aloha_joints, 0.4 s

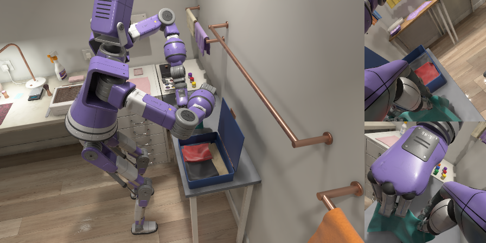R joints 86 31 -83 95 91 -54 -34, 427 19 868, -9 0 -100, 0 100 0, 1, tips 16 37 126, 22 52 126, 4 54 125, -12 47 122. L joints 126 29 -141 121 60 -10 16, 347 18 868, 3 0 -100, 0 100 0, 0, tips 14 -38 126, 21 -52 126, 3 -51 126, -13 -47 122. Torso joints 459. Base. Camera 217 -1070 1757, 9 75 -65, 98 -17 -6
[2.196, 0.508, -2.455, 2.106, 1.056, -0.169, 0.276, 0.00, 0.014, -0.038, 0.126, 0.021, -0.052, 0.126, 0.003, -0.051, 0.126, -0.013, -0.047, 0.122, 1.498, 0.543, -1.456, 1.655, 1.586, -0.951, -0.591, 0.01, 0.016, 0.037, 0.126, 0.022, 0.052, 0.126, 0.004, 0.054, 0.125, -0.012, 0.047, 0.122, 0.459, 0.000, 0.000, 0.000]

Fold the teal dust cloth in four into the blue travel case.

[2.198, 0.511, -2.458, 2.107, 1.055, -0.166, 0.274, 0.00, 0.015, -0.051, 0.122, 0.021, -0.046, 0.124, 0.004, -0.046, 0.124, -0.013, -0.047, 0.122, 1.499, 0.540, -1.457, 1.653, 1.585, -0.952, -0.588, 0.00, 0.016, 0.051, 0.121, 0.021, 0.043, 0.123, 0.004, 0.050, 0.124, -0.012, 0.047, 0.122, 0.459, 0.000, -0.038, 0.000]
